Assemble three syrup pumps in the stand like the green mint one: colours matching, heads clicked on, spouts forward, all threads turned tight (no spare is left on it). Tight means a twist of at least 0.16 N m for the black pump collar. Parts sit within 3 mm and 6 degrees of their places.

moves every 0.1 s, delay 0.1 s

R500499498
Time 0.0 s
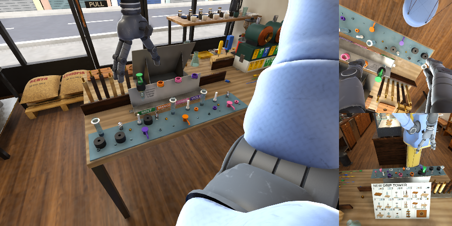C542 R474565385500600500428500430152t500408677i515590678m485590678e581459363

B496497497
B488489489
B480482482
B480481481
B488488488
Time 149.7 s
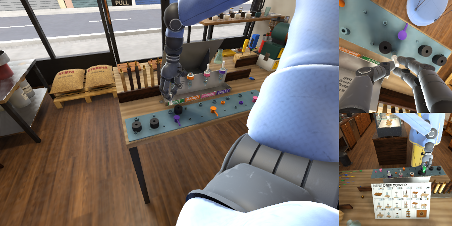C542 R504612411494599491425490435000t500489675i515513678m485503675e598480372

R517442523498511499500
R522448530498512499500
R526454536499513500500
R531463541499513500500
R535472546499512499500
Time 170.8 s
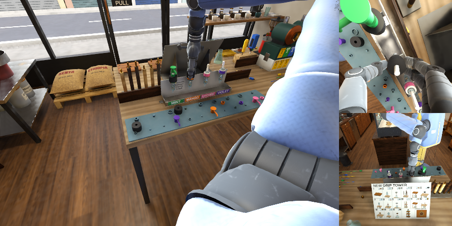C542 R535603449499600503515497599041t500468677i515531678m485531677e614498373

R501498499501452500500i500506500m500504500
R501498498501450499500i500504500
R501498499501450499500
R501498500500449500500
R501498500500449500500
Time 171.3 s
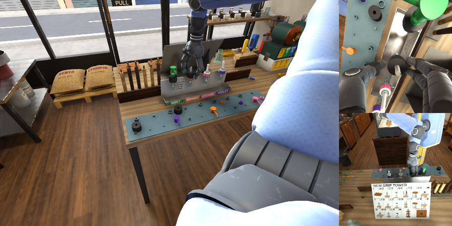C542 R535603449497600502434497575051t500463677i515537678m485536678e613493371

R500498500500450500500
R500498500501450500500e486483498
R500497500501450500500
R500498500501449500500
R500498500500449500500
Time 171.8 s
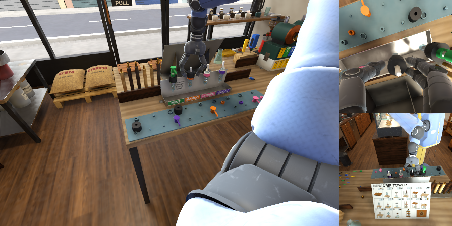C542 R535602450497600499400497494051t500462677i515537678m485536678e607484369

R500499500500448500500
R499498499501447500500
R498498499501447500500
R499498499501448500500
R499498499501447500500
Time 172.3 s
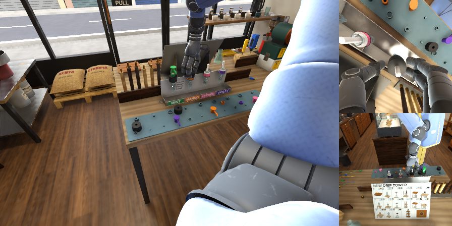C542 R535603451499600496446496416051t500462677i515537678m485536678e597473367

R499498499501447500500e471480497
R499498498501445500500
R498498498501445500500
R498498498500446500500
R499498498500446500500
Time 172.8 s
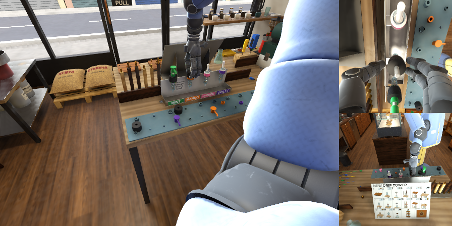C542 R534602451502600497541497409051t500462677i515537678m485536678e582462364

R499498497501445500500
R499497497501444500500
R499497497501444500500
R500498497501446500500
R501499497500448500500
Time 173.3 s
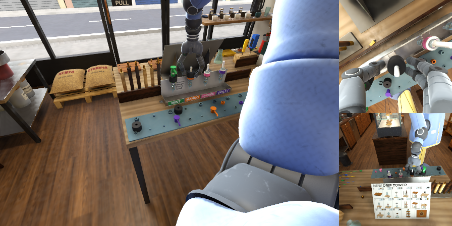C542 R534602450504600500599496484051t500462677i515537678m485536678e568452360

R501499497500449500500e491497499
R500498497500450501500m500500501e502501501
R501498497500451501500e506502502
R502498497501450500500e504502502
R501498498501454500500e503503503
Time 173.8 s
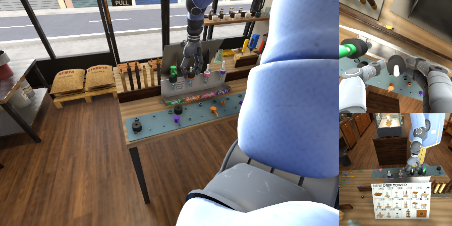C542 R534603450502600503573497569052t500462677i515537678m485536678e564449357

R500498498500471500500
hold
R500498499500499500500
hold
hold
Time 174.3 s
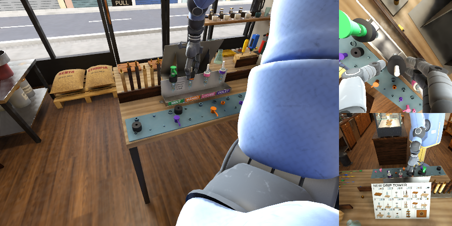C542 R535603449501600503545497589052t500462677i515537678m485536678e564448356

Rt500501500i500499500m500498500
R500499498500501500500t500505500i500495500m500494500e507507506
Re512509507
R500498499500502500500t500505500i500495500m500494500e513509507
Rt500505500i500495500m500494500e512509507
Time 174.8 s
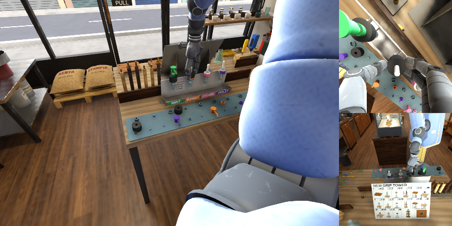C542 R535603449501600503546497589043t500467677i515533678m485531678e567449357

R499498498501502500500t500505500i500495500m500494500e511509507
R499499498501505500500t500501500i500499500m500498499e515512508
R499499498500519500500t500505498i500497499m500495498e521517511
R499499499499534500500t500509497i500493498m500491497
R499498500499545500500t500512496i500490497m500489497
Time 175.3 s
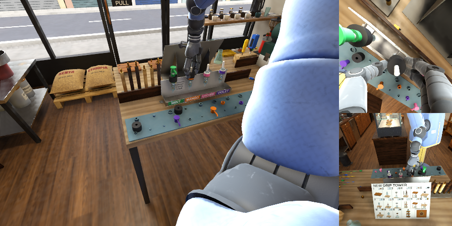C542 R534603449501600503562497578038t500470676i515531678m485529678e575453359

R499498500500551500500
R499498500500554500500m500489497
R499498500500556500500
R500498501500555500500
R500498501500555500500
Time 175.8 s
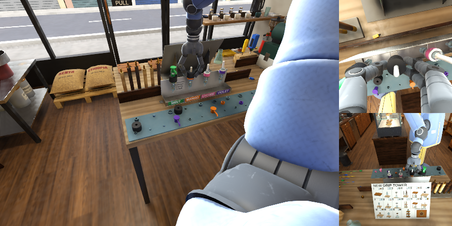C542 R534603450503600501600497496036t500470676i515529678m485528678e584462363

R500498501499556500500
R501498501499556500500
R501498501500554500500
R502498500500554500500
R502498500500551500500e512519509
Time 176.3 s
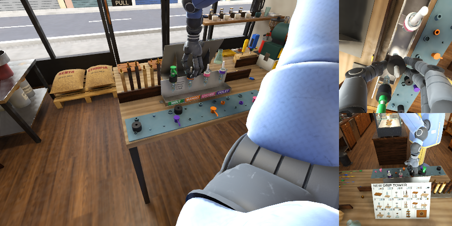C542 R534603450502600498551497414036t500470676i515529678m485529678e594472368

R502498500500548500500
R502498500500545500500
R502498500500548500500
R503498499499550500500
R503498499499552500500
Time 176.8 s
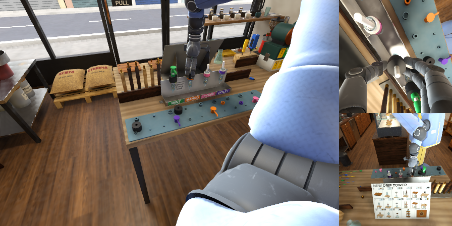C542 R535603451499600497466497406036t500470676i515530678m485529678e602482371

R502498498500552500500
R502498498500551500500
R502498498500550500500
R502498498499550500500
R501498497499550500500
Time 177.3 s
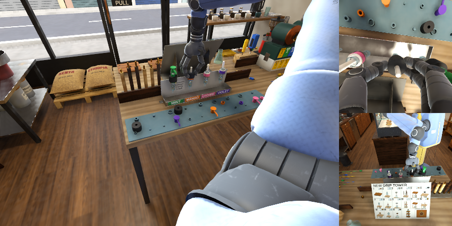C542 R535603450497600499405496470036t500471676i515530678m485529678e611493372

R501498497500550500500
R501498497500551500500
R500498497499550500500
R500498497499549500500
R500498497500549500500
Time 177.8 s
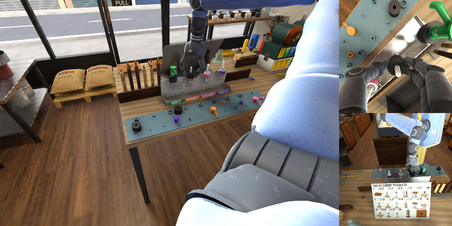C542 R535603449496600501418496557036t500471676i515530678m485529678e616501373

R500498497500547500500
R499498498500545500500e494492500
R499498498499545500500
R499497498500547500500
R499498499500546500500
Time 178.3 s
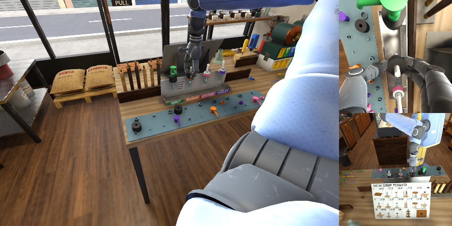C542 R535603449499600503488497599036t500471676i515530678m485529678e616501373

R500498499500530500500
hold
hold
hold
Rt500505499i500496499m500495499e497495500
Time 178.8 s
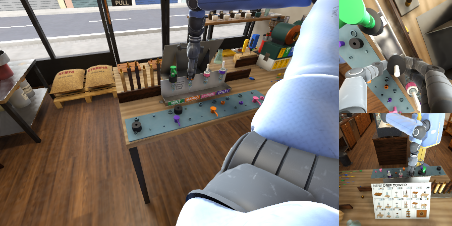C542 R534603449500600503523497597036t500470676i515530678m485528678e615502374

R500498499500498500500t500501500i500499500m500499500e496491498
Rt500499500i500502500m500502500e497494499
R500498498500494500500t500498500i500503500m500503500
R501498499501478500500t500496500i500504500m500504500
R501498499501460500500t500494500i500505500m500506500
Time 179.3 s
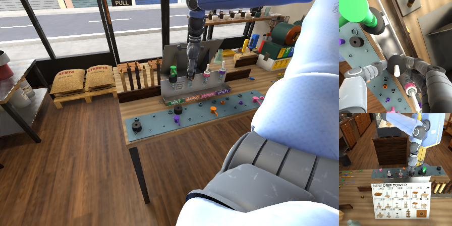C542 R534603449500600503516497599041t500468676i515532678m485531678e614499373

R501498499501451500500
R501498499500449500500i500502500
R501499499500450500500
R501498500501450500500
R501498499501449500500
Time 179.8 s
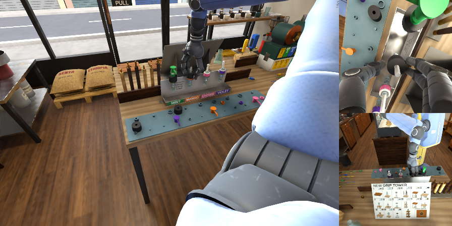C542 R535604450497600502435497576052t500462676i515536678m485536678e614495371

R501497499501449499500
R500498500500450500500
R500498500500450500500
R500498500500450500500e483482499
R500498500501450500500
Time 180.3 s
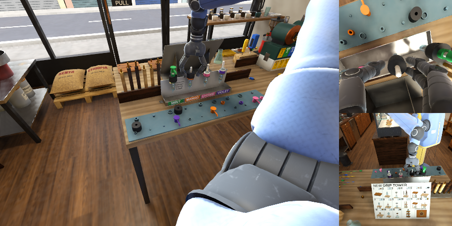C542 R535603450497600499400496494052t500462676i515536678m485537678e609487370

R499498500501450500500
R499498499501449500500
R499498500501448500500
R499498499501447500500
R499498499501447500500
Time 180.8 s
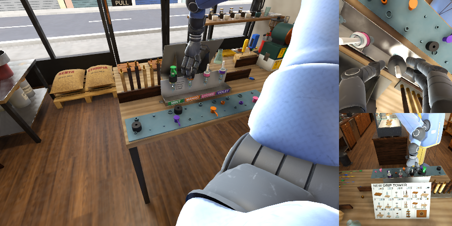C542 R535603451499600497445497417052t500462676i515536678m485537678e599476368

R499498498500447500500e472480498
R499498498501446500500
R498498498501445500500
R498498498501444500500
R499498498501445500500
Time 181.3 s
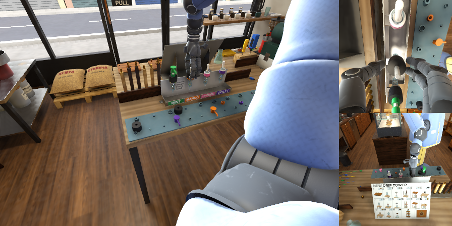C542 R534603451502600497538497408052t500462676i515536678m485537678e585464365

R499498498501445500500
R499498497500445500500
R499498497500445500500
R500498497501445500500
R501498497501445500500
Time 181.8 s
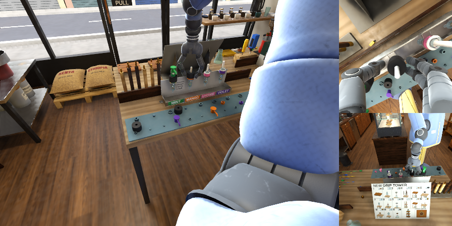C542 R534603450504600500598496483052t500462676i515536678m485537678e572455361

R501498496500446500500
R501498497500448500500e487495498
R500498498501449501500e499499500
R501498498501450501500e505502501
R501498497500456500500e504503502
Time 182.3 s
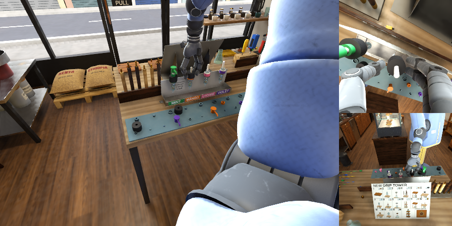C542 R534603450502600503571497570052t500462676i515536678m485537678e564449357

R501498498500474500500
R500498499500491500500
hold
R500498498
hold
hold
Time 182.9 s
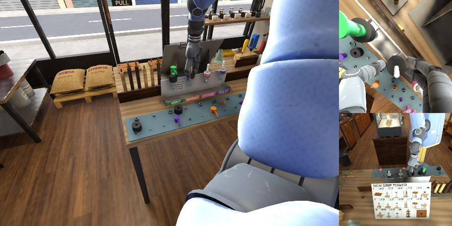C542 R535603450501600503545497589052t500462676i515536678m485537678e564449357

Rt500505500i500495500m500494500e505506506
R500498499500501500500e510508507
R500498499500502500500t500505500i500495500m500494500e513509507
R500498499500502500500t500505500i500495500m500494500e512509507
R499498498500502500500t500505500i500495500m500494500e512509507
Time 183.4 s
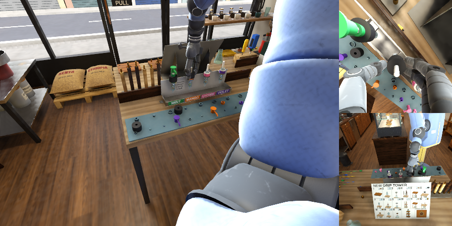C542 R535603450501600503546497589042t500467676i515532678m485531678e568450357

R499498498500505500500t500501500i500499500m500499500e515512508
R499499499500519500500t500504499i500497499m500496499e521517511
R499499499500534500500t500509497i500493498m500492497
R499499499500545500500t500512496i500491497m500489496
R499498500500551500500m500490497
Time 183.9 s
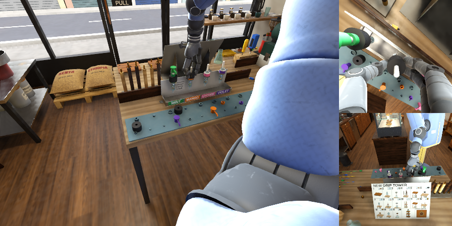C542 R534603450501600503568497573038t500469676i515530678m485529679e577455360

R499498500500554500500i500491498m500489497
R499498500500556500500
R499498501499555500500
R500498501499555500500
R500498501500556500500
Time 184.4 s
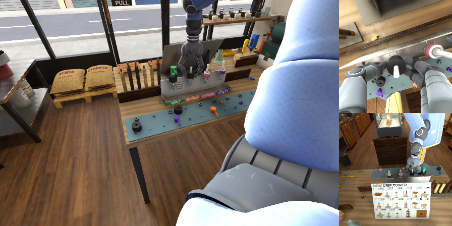C542 R534603450503600500599497486036t500470676i515529678m485528678e586464365

R501498501500556500500
R501498501500552500500
R501498501500548500500
R501498500500547500500e509517509
R501498500500548500500
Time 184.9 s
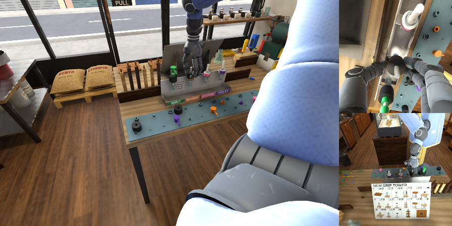C542 R534604451502600498545497411036t500470676i515529678m485529678e595474369

R502498500500551500500
R502498500500552500500
R502498500499552500500
R502498499500552500500
R502498499500552500500
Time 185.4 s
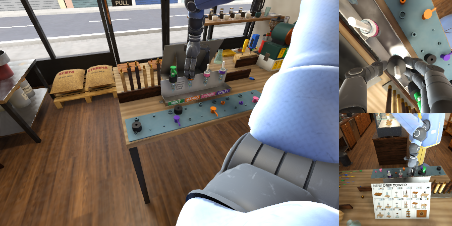C542 R535604451499600496458497409036t500470676i515529678m485529678e603484371

R502498499500550500500
R502498498500550500500
R501498498500550500500
R501498498500551500500
R501498498500550500500
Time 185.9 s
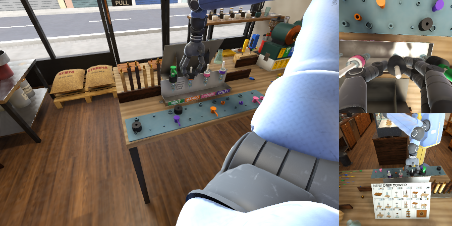C542 R535604450497600498402497479036t500471676i515530678m485529678e612494372

R501498498500551500500
R500498498500550500500
R500498498500549500500
R500498498500549500500
R500498498500547500500
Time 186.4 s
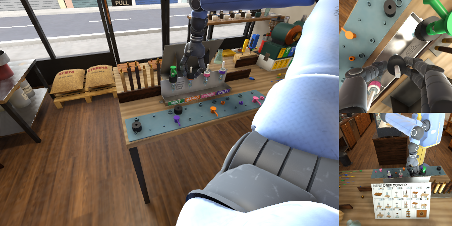C542 R535604449497600502423496564036t500471676i515530678m485529678e616502373

R499498498500545500500e496497501
R499498498500545500500e493490500
R499498499500547500500
R500498499500546500500
R500498499500529500500
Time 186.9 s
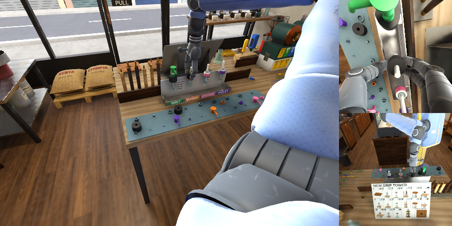C542 R535604449499600503497497600036t500470676i515529678m485529678e615502374

R500498499500512500500
hold
hold
R500498499500498500500t500508498i500493498m500492498e497496500
Rt500503499i500498499m500497499e496492499
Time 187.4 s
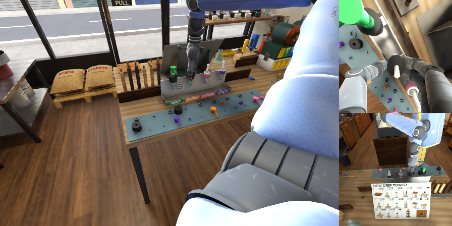C542 R534604449500600503524497597036t500470676i515529678m485528678e615502374

R500498498500497500500t500499500i500501500m500501500
R501498498500494500500t500498500i500502500m500502500
R501498499501478500500t500497500i500503500m500503500
R501498499501462500500t500496500i500504500m500504500
R501498499501453500500t500494500i500505500m500506500
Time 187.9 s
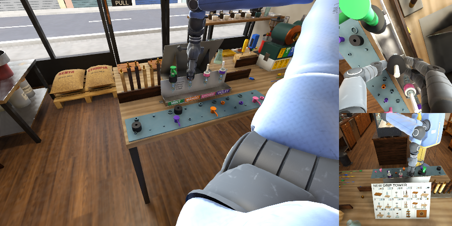C542 R535604449499600503509497600041t500467676i515531678m485531678e615500373

R501498499501451500500t500496500
R501499499500451499500
R501499499500452499500
R501498500501452500500
R501498500501451500500
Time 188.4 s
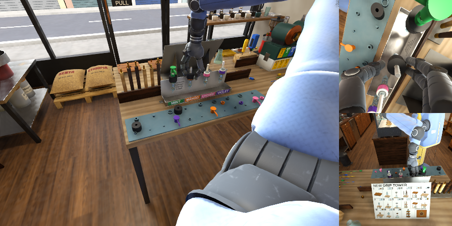C542 R535604450497600502430497571052t500462676i515536678m485536678e613494371

R501498500500450500500e487484499
R500497500500450500500
R500498500500449500500
R500498499501449500500
R499498500501450500500
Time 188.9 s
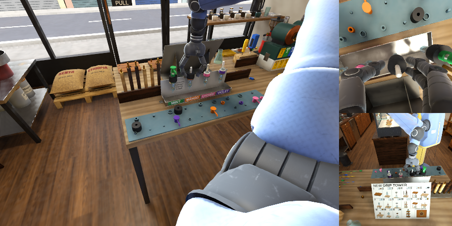C542 R535604450497600498401497489052t500462676i515536678m485536678e607485370

R499498499501449500500
R499498499501449500500
R499498499501448500500e474479499
R498498499500447500500
R498497499500446500500
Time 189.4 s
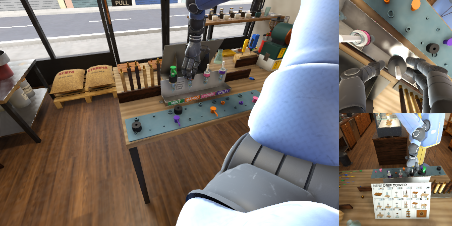C542 R535604451499600497449497414052t500462676i515536678m485536678e597475368

R499499499501448500500
R499498499501466500500
R500498498501486500500
hold
hold
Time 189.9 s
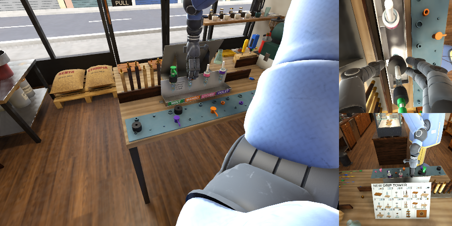C542 R535604451502600497516497401052t500462676i515536678m485536678e587466366

hold
hold
R499498499500501500500t500504501i500495500m500494500
hold
R500498499500502500500t500505500i500495500m500494500
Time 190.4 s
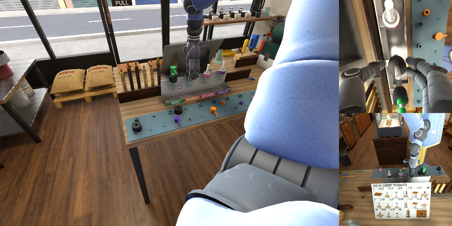C542 R535604451501600497516497401050t500463676i515535678m485535678e587466366

R501498498500502500500t500506500i500495500m500499500
R500498498500502500500t500506500i500500499
R500498499500505500500t500505500i500501500
R501498499500523500500t500502499i500497499m500497499
R501498498500542500500t500506498i500492499m500493498
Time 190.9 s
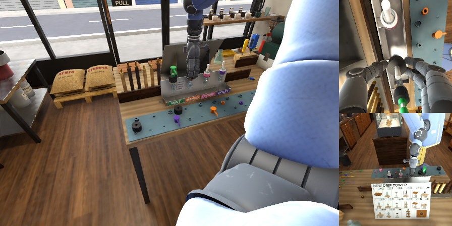C542 R535604451501600497511496401039t500470677i515532678m485532679e587467367

R502499498500552501500t500509497i500489498m500490498
R502499498500555500500t500511496m500489497
R501498498500554500500i500490498
R500498498500553500500
R501498498500551500500t500510497
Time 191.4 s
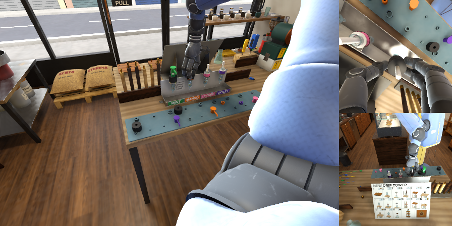C542 R535604451498600497431497428036t500472676i515530678m485530678e600478369

R501498498499551500500m500491498
R500498498499552500500e513520505
R500499498500551500500
R500499498500550500500
R500499498500551500500
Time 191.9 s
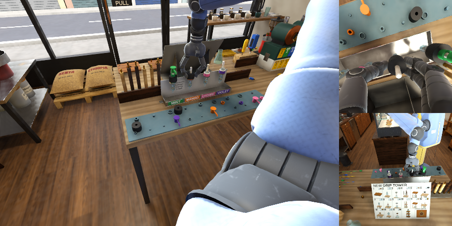C542 R535604450496600500401496511036t500471676i515530678m485530678e609488370

R500499498499550500500
R499500498500543500500e499503502
R500500499500535500500e494493500
R499499498500524500500
R500499499500515500500
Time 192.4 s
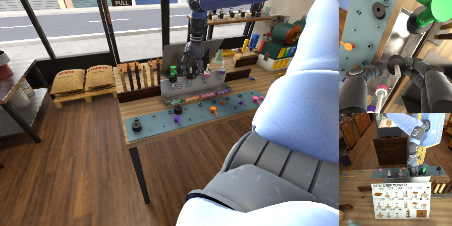C542 R535604450497600502438496578036t500471676i515529678m485529678e612492370

R501499499500508500500
R501499499
hold
hold
R500499499500519500500
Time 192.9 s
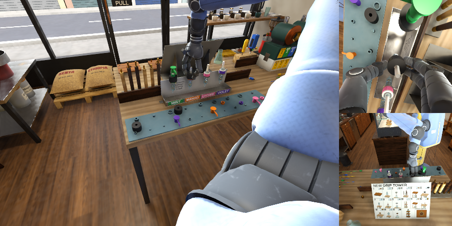C542 R535604449497600502449497586036t500471676i515529678m485529678e612492371

R499499499500537500500e500509505
R499499499500540500500e494497502
R499499498500532500500e492492500
R500499498500522499500
R500500499500513500500
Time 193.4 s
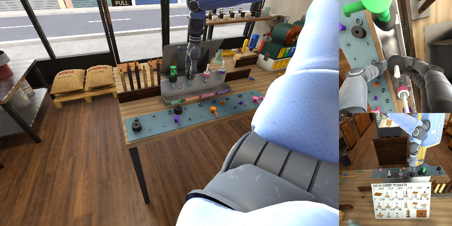C542 R534604449499600503499497600036t500470676i515528678m485529678e611491371

R501500499500507500500
hold
Ri500494498
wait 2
R502499499t500506498i500497499m500496499
R502498499t500499500i500500501m500499500
Rt500499500i500501500m500501500
